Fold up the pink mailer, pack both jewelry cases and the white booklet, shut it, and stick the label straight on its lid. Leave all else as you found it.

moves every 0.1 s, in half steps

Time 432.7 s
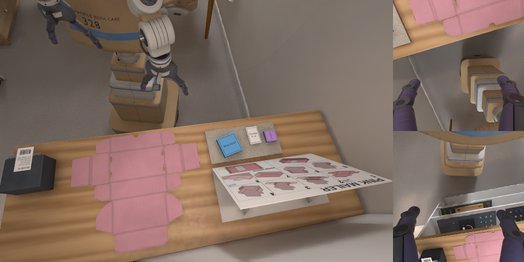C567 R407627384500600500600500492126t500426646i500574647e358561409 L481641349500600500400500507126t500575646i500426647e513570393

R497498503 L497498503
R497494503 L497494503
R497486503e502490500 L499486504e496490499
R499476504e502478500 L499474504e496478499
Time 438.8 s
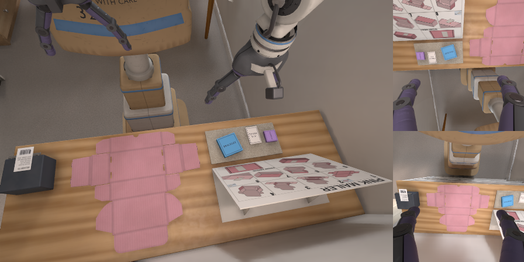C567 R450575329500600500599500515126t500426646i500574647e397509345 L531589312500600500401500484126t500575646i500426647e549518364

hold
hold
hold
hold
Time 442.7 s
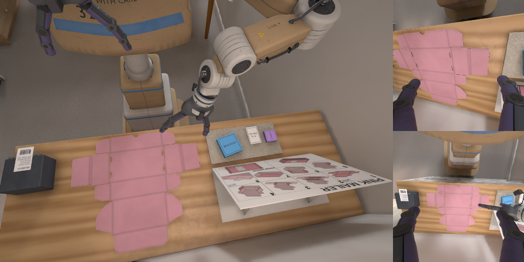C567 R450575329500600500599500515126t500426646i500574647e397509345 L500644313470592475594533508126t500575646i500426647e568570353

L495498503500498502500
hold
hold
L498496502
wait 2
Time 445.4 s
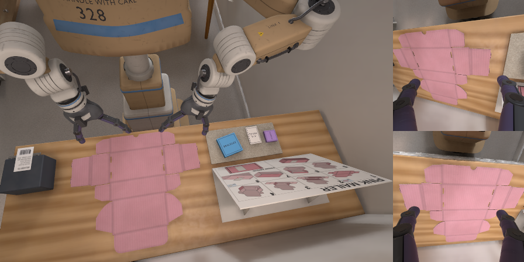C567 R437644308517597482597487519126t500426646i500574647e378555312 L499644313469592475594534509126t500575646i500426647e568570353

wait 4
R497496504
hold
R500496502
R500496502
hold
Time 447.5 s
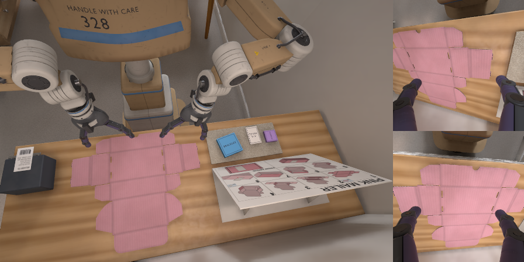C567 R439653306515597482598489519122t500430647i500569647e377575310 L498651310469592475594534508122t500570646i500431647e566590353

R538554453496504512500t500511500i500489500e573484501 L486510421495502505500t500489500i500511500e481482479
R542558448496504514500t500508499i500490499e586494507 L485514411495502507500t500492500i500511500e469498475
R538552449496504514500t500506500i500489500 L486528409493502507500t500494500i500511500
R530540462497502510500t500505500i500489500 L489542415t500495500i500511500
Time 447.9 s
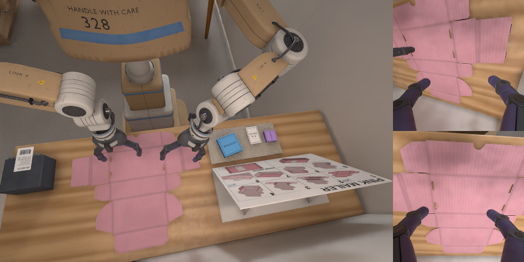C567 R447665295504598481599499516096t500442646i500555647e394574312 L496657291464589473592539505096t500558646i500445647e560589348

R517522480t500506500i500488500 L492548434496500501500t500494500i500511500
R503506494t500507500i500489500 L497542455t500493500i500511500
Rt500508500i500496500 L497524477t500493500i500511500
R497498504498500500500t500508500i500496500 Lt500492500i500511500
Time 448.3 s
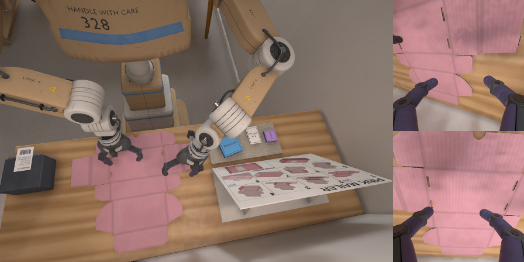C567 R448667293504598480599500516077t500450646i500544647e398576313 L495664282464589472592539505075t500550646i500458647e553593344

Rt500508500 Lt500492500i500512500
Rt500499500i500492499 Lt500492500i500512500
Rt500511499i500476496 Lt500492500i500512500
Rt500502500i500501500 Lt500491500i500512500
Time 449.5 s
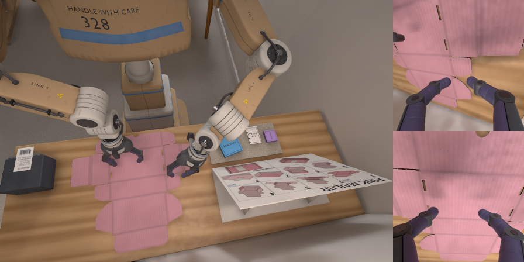C567 R448675294503598479599500516067t500458646i500542647e399580313 L495669282463589472592540505025t500522646i500479647e553595344

R500544502 L496538499
R498536502 L496528501
R497536504 L495518503
R497524504 L497510504
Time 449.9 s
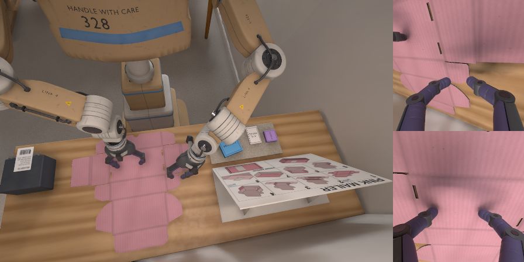C567 R449680293504598479599500516068t500457646i500541646e400586314 L495675282463588472592540505025t500522646i500479647e551599345

hold
R495522503502500500500
Ri500501502
Ri500502502
Rt500502501i500502503
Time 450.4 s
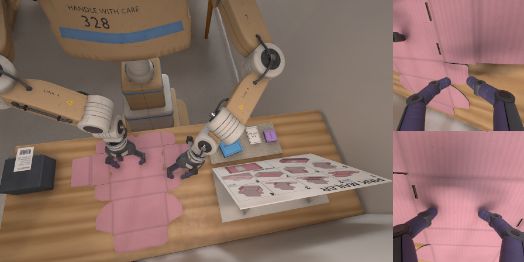C567 R449680293503598479599500516068t500456645i500541645e400586314 L495675282463588472592540505025t500522646i500479647e550599345

L496506499
L494516499
Ri500503503 L494516499500500498500
Rt500503501 L492510499
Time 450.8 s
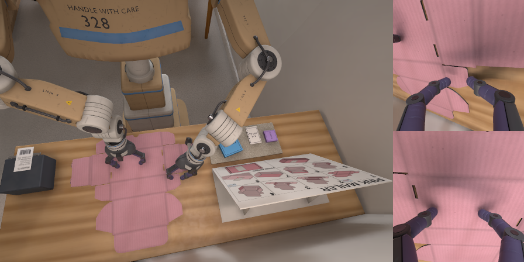C567 R449680293504598479599500516068t500456646i500541646e400586314 L494678282464589472592539505025t500522646i500479647e549601344

L488504498
Ri500504503 L486500500
R495522503t500503501 L484498500
L482498499
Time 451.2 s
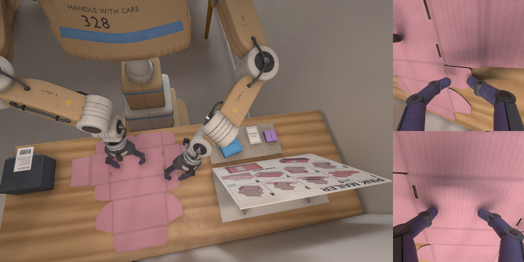C567 R449680293504598479599499516067t500457646i500541647e400586314 L492678281464589472592539505027t500523646i500479647e547601344

L484494500
Ri500505502 L488490500
Rt500504501 L490482500t500496500
Ri500506502 L490474500t500494499
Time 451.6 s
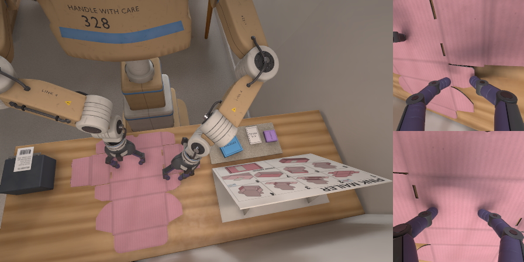C567 R449680293504598479599500516067t500457646i500541647e400586314 L491676281464589472592538505031t500527647i500479647e546600343

Rt500504501 L484466498t500492499
L478464497t500491498
Ri500506502 L470464495t500490498
Rt500504500 L468466497t500489497
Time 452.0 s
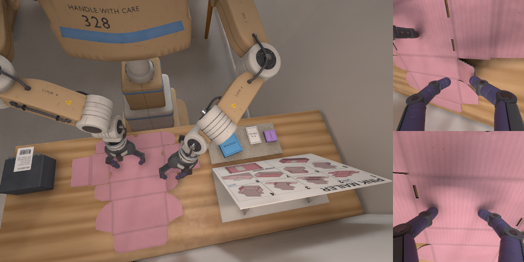C567 R449680293504598479599500516067t500457647i500541647e400586314 L488670281465589472592538506030t500526647i500479647e546597342

L490476500t500488497
Ri500507502 L519492505t500489497
L542514506t500497499
L539530508t500504501
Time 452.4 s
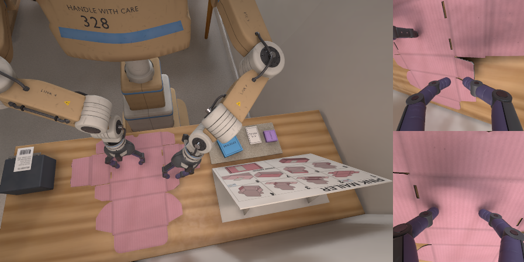C567 R448680293504598479599500516067t500458646i500542647e400586314 L493670281464589472592539505019t500515644i500479647e549597343

L521542505t500506502
L504544503
L488532498t500503501
L482514497
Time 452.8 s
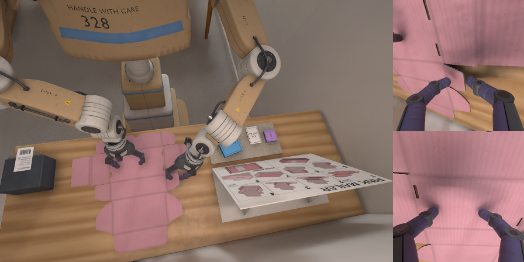C567 R448680293504598479599499516067t500458646i500542647e400586314 L493678281464589472592539505025t500521646i500479647e548601344

L478502499t500501500
Rt500502500 L480496499
Ri500506501 L476480498
L472464498
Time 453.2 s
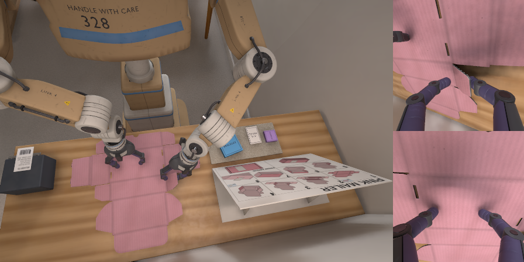C567 R448680293504598479599499516068t500458646i500542646e399586314 L489676281464589472592539505026t500522646i500479647e545601343

L462464494
L451472492
Ri500506502 L442484493t500498499
L446498494
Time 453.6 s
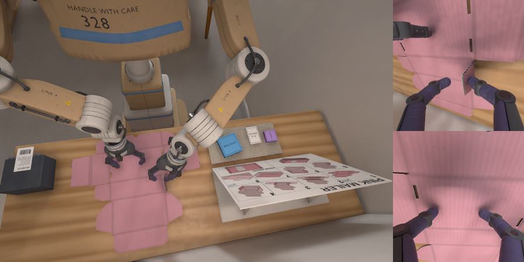C567 R448680293504598479599500516068t500458646i500542646e400586314 L479671279464589472592539505027t500523646i500479647e539598340

L452510495
Rt500502501 L462516494
L472520498t500498500
L480522499
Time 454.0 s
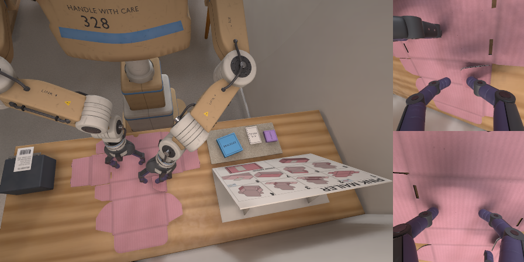C567 R448680293504598479599500516068t500458646i500542646e400586314 L471675278464589472592539505025t500521646i500479647e531600338

L490516500
hold
hold
hold
L512482504t500501500
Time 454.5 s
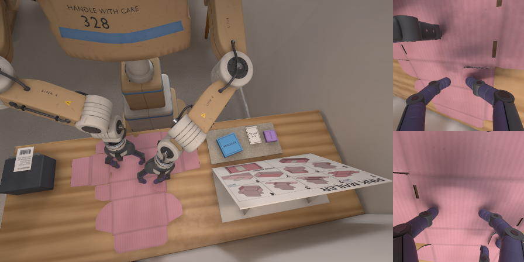C567 R448680293504598479599500516068t500458646i500542646e400586314 L471677278464589472592539505024t500520646i500479647e529601338

L527464506
L545464507
Rt500501501 L555474510t500501500
Ri500506503 L555484508
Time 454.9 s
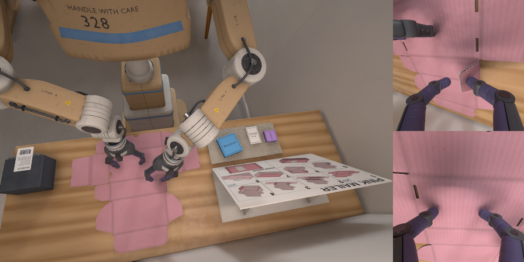C567 R448680293504598479599500516068t500458646i500542646e400586314 L479671279464589471592539505025t500521646i500479647e539598339

L545490507e539490510
L525496506e523490506
Ri500507502 L510498503500500500500e508496501
hold
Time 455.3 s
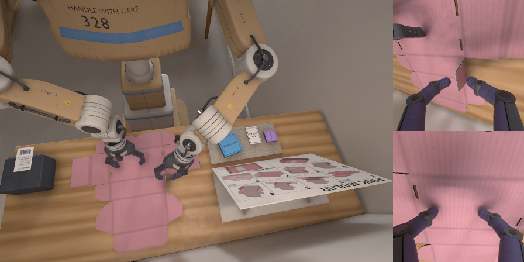C567 R448680293504598479599499516067t500457646i500541647e399586314 L485670280464589471592539505025t500522646i500479647e544597341

hold
Ri500508501
hold
hold
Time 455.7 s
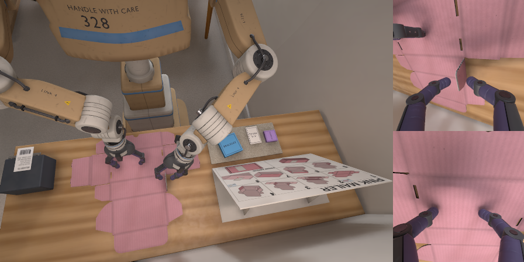C567 R448680293504598479599500516067t500458646i500542647e400586314 L485670280464589471592539505025t500522646i500479647e544597341

L500500500
Rt500501500
hold
hold
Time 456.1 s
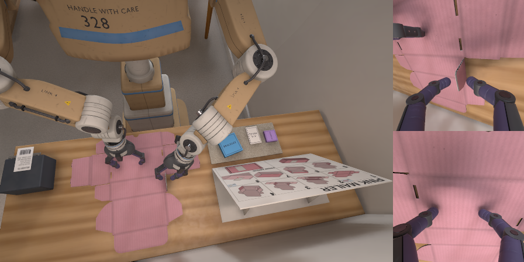C567 R448680293504598479599499516068t500458646i500542646e400586314 L486670280464589471592539505025t500522646i500479647e544597341

L519482511
L537468522
L546460527
L544464531
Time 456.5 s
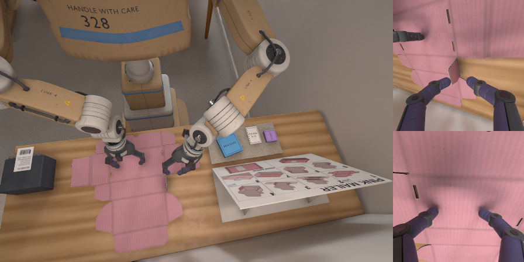C567 R448680293504598479599499516068t500458646i500542646e400586314 L493664284464589471592539505025t500522646i500479647e552595344

Ri500508502 L526474557
Rt500501501 L505490588
L490510604
L482526606
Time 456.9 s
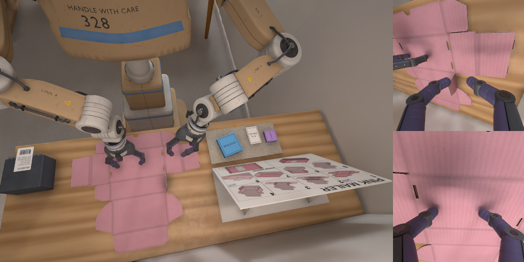C567 R448680293504598479599499516068t500457646i500542646e400586314 L494664302464589471592539505025t500522646i500479647e562597351

L474538601
L472542589
L475546569e503532521
L483544546
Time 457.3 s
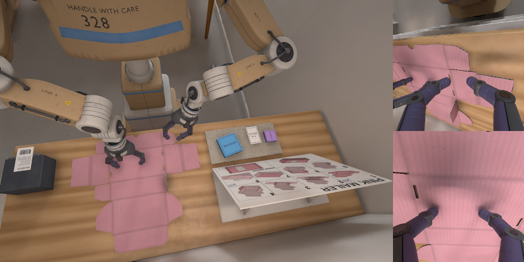C567 R448680293504598479599500516068t500458646i500542646e400586314 L489673319464589471592539505025t500522646i500479647e564605357

L488538526
L492528511
Ri500509502 L493518503
L492510501
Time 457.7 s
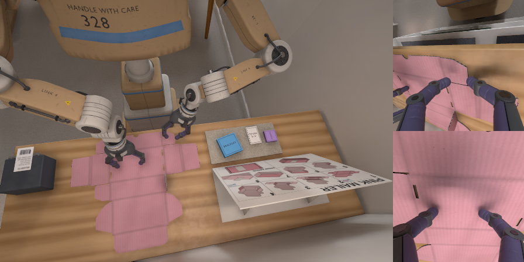C567 R448680293504598479599500516068t500457646i500542646e400586314 L488679321464589472592539505025t500522646i500479647e564609360

L488504498
L486500498
L484498500t500501501
L484498500
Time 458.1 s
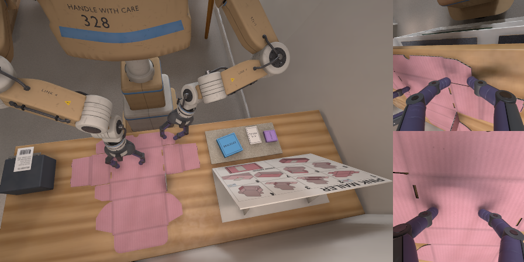C567 R448680293504598479599500516068t500457646i500541646e400586314 L486678321464589471592539505027t500523646i500479647e562610358

L486494498
L488490498
Ri500510502 L490482498t500496500
L490474498t500494499
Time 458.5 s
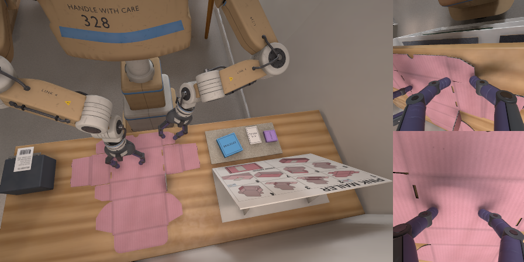C567 R448680293504598479599499516068t500457646i500541647e400586314 L485676321464589472592539505031t500527648i500479647e561609357

L484468498t500492498
L478464497t500491498
Ri500511502 L470462495t500490497
L470466495t500489497
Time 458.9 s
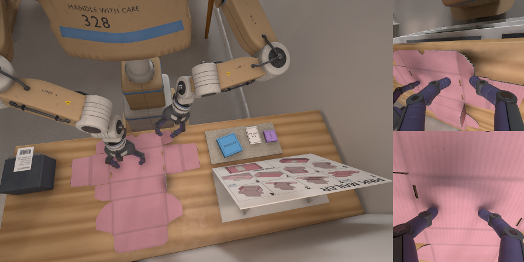C567 R448680293504598479599499516068t500457646i500541647e399586314 L482669320465589471592538506030t500526647i500479647e558605353

Ri500511501 L494480499t500488497
L523496506
L542514506t500498500
L537530508t500504501
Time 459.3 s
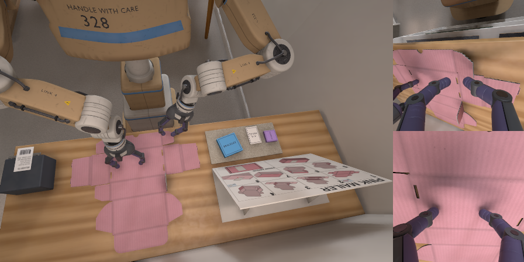C567 R448680293504598479599500516068t500458646i500543646e400586314 L486670321464589472592539505020t500516645i500479647e562605355

L519542505t500506502
L502546502
L488530498
L480512499t500501500
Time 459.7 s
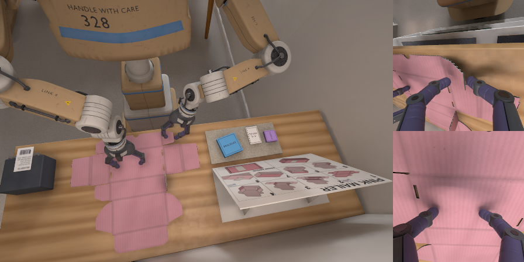C567 R448680293504598479599500516068t500458646i500542646e400586314 L487678321464589472592539505025t500521647i500479647e563610359

L478500499
Rt500500501 L480494497
L476478496
L470466495
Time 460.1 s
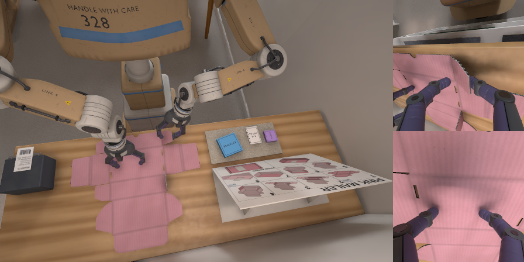C567 R448680293504598479599500516068t500458646i500542646e400586314 L482675320464589471592539505026t500522646i500479647e560610356

L458464496e468480461
L450474494t500499499
Ri500510502 L444486494t500498499
Rt500499500 L445500492
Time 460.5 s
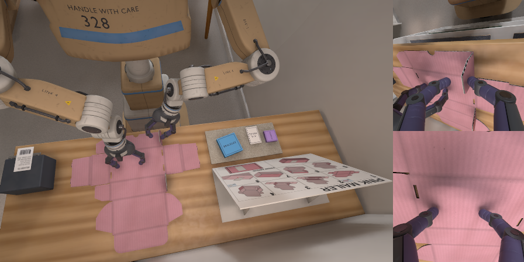C567 R448680293503598479599500516068t500458646i500542646e400586314 L472671319464589472592539505027t500523646i500479647e551607349

L453510493
L462518496t500497500
Ri500510502 L472522498
L482522499
